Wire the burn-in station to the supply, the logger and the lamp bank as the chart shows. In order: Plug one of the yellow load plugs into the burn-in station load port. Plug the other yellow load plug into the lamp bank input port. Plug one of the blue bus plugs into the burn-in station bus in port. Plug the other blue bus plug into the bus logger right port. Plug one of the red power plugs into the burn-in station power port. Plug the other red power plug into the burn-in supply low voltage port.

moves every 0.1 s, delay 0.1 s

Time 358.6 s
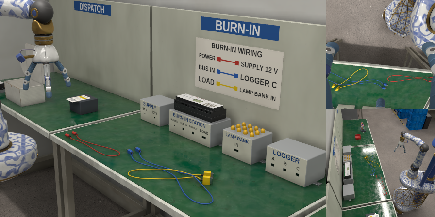C519 R405604620500600500473499596142t500418647i571541647m429541647e332544657

hold
B503497500
B511490500
B522480500
B532471500
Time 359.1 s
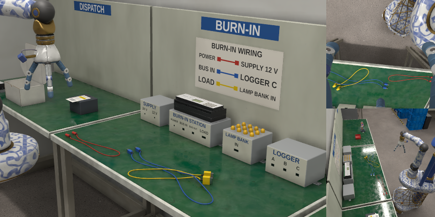C519 R407604620500600500473500596142t500418647i571541647m429541647e334544656

B538465500
B541462500
B540463500
B535468500
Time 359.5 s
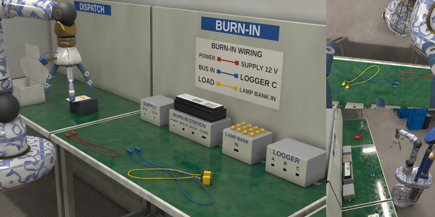C519 R428604609500600500473499596142t500418647i571541647m429541647e353544647

B528474500
B518483500
hold
hold
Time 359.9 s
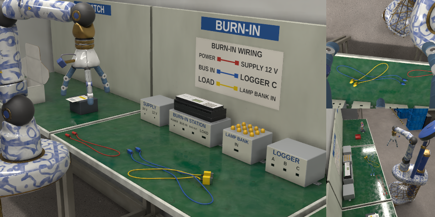C519 R441605602499600501473499596142t500418647i571541647m429541647e368544639

hold
hold
hold
hold
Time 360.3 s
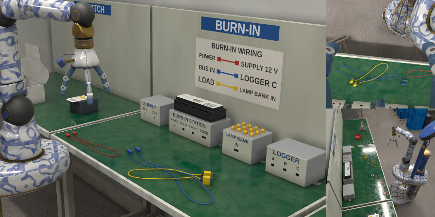C519 R441604602500600500473499596142t500418647i571541647m429541647e368544639

hold
hold
R505504502505511499500t500503500i497498500m503498500
R510508503510522498500t500509500i493496500m507496500
R513510504511527498500t500512500i490494500m510494500
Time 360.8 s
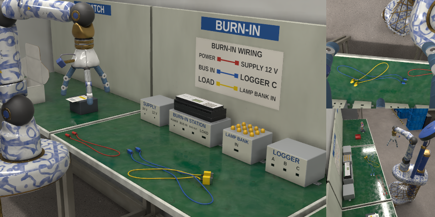C519 R441605603500600503478497598142t500419647i570540647m430540647e368544638

R513511505511528498500t500510500i491495500m509495500
R513512506511528499500t500508500i491495500m509495500
R515513506510527500500t500506500i491495500m509495500
R518515507509528500500t500505500i491495500m509495500
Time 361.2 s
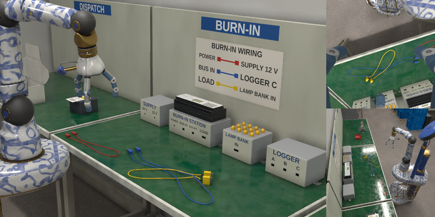C519 R447610605507598517518482597119t500432647i559534647m441534647e372544636

R519516508509528500500t500506500i491495500m509495500
R520517509509528500500t500507500i491495500m509495500
R522519509508528501500t500507500i491494500m509494500
R523520510508528501500t500508500i490494500m510494500
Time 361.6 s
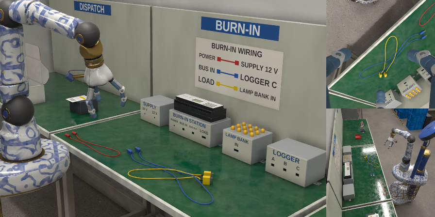C519 R455617608515595526555470578098t500440647i548528647m452528647e376544633

R524520511508528501500t500508500i490494500m510494500
R526521512507529500500t500508500i490494500m510494500
R527522512507529500500t500508500i489494500m511494500
R527523513507529500500t500510500i489494500m511494500
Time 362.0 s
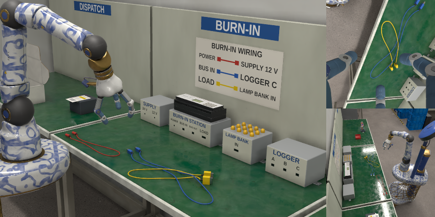C519 R466625613524593528582465545074t500449647i536521647m463521647e380544631

R528524513506529499500t500512499i489494499m511494499
R529525514506529498500t500512499i489493499m512493499
R530525514506529498500t500513500i495497500m505497500
R530526514506528497500t500512500i496498500m504498500
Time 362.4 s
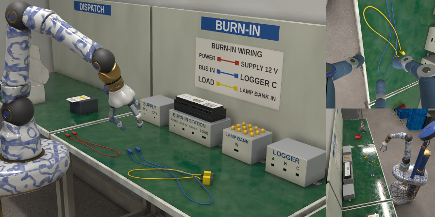C519 R479636618536590524593462503045t500463646i524514647m476514647e386545629

R530526514505528496500t500511500i496498500m503498500
R530525515505529494500t500504498i492496497m508496497
R530525515505529493500t500518492i474485485m527485485
R529526515505528491500t500504500i500500501m501500500
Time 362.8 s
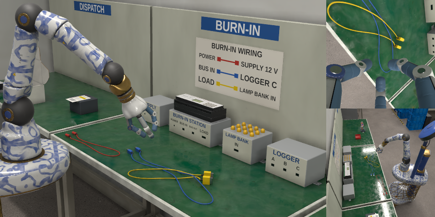C519 R492647623548587513583460462028t500476646i518511646m482511646e395547628

R530526515505527490500t500500502
R529525515505527488500t500497502i503503503m496503503
R527523514505524487500t500498502i505503502m494503503
R517515509503515491500
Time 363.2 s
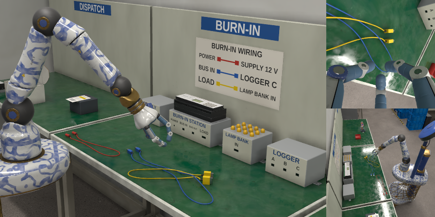C519 R505658629561579497555455430019t500480645i515509646m486508645e408551634

hold
R500499501499501499500
hold
hold
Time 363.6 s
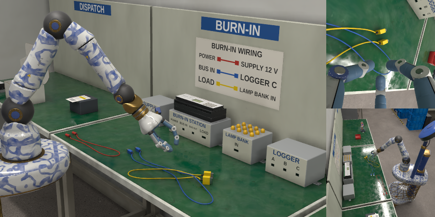C519 R509662631566574490542453422024t500480647i517510646m483510647e413554639

R511510504502509493500
R522520509504519485500
R525526513505522481500
R524525512504521479500
